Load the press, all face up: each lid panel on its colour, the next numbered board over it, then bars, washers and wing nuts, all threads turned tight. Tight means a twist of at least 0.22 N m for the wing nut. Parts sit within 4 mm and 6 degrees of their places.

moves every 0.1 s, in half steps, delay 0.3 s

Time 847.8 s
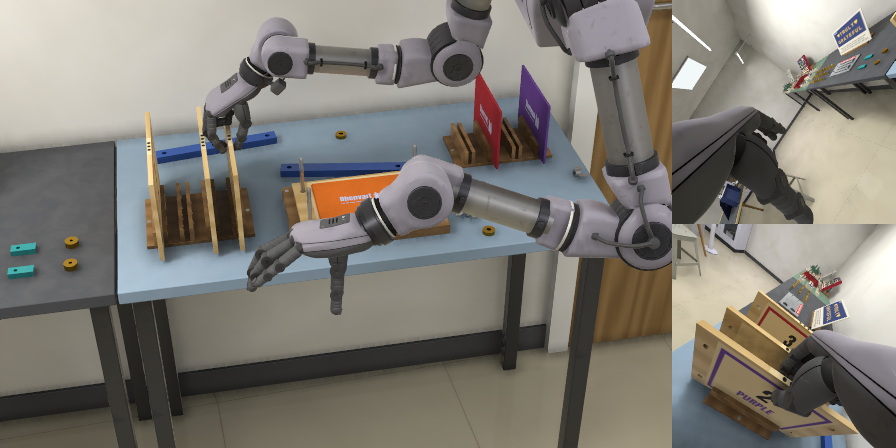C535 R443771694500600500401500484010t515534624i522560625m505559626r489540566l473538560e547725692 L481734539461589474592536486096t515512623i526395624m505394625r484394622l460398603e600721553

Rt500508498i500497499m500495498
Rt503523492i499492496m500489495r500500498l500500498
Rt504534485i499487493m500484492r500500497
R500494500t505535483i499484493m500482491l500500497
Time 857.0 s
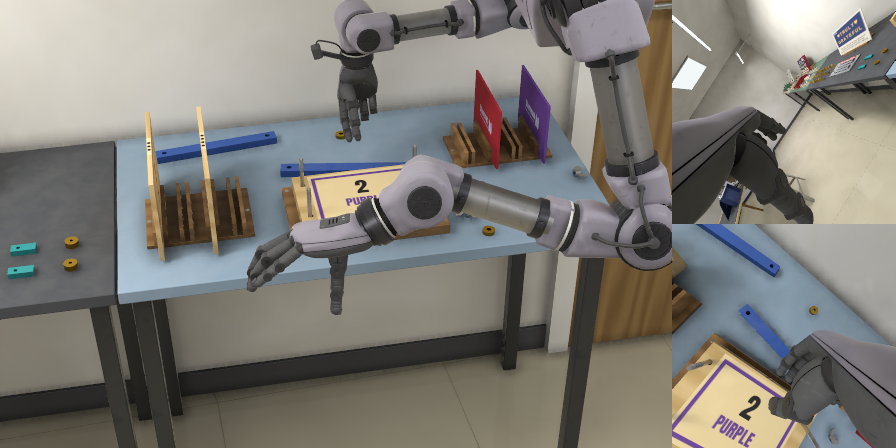C535 R502778716511577437487564575030t515524624i523570626m505569625r489540566l473538560e583716729 L481734539461589474592536486096t515512623i526395624m505394625r484394622l460398603e600721553

hold
hold
hold
B498503496
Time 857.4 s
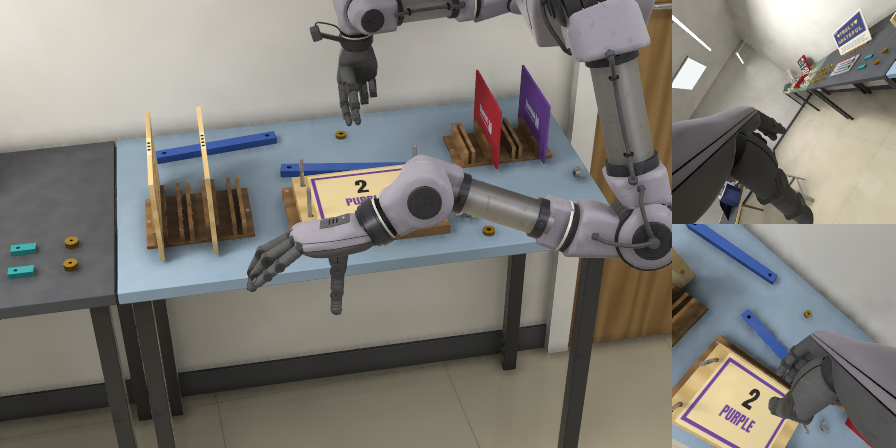C535 R502770717511576436487564575030t515524624i523570626m505569625r489540566l473538560e583712735 L481734539461589474592536486096t515512623i526395624m505394625r484394622l460398603e600721553

B494513484
B487526468
B481538453
B477546442
B476550437
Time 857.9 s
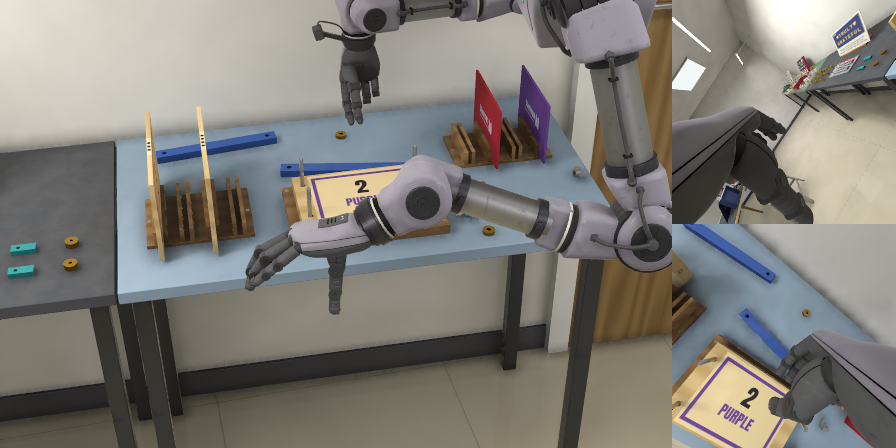C535 R504770717510576436488565575030t515524624i523570626m505569625r489540566l473538560e586712734 L480734540461589475592536485096t515512623i526395624m505394625r484394622l460398603e599721550

B475552435
B476549440
B480541450
B485531461
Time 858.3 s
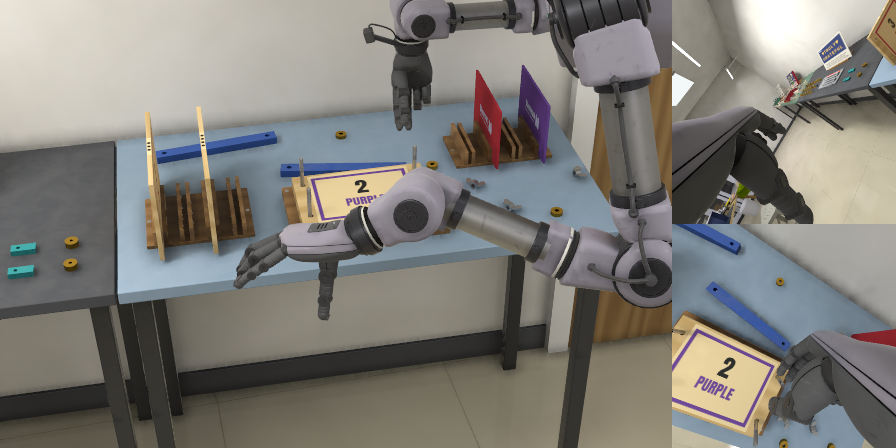C535 R529770709499576435501565576030t515524624i523570626m505569625r489540566l473538560e613712713 L477734539457589481588536470096t515512623i526395624m505394625r484394622l460398603e596721530

B491518477
hold
hold
hold
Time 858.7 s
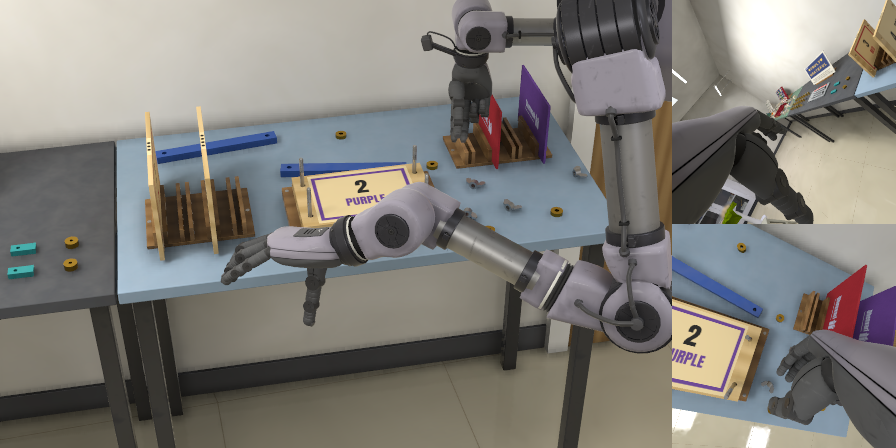C535 R552771698488576436513565575030t515524624i523570626m505569625r489540566l473538560e635712689 L473734538455589488582536456096t515512623i526395624m505394625r484394622l460398603e589721511

hold
hold
hold
R510494516501506496500t500501500i500498500m500499500
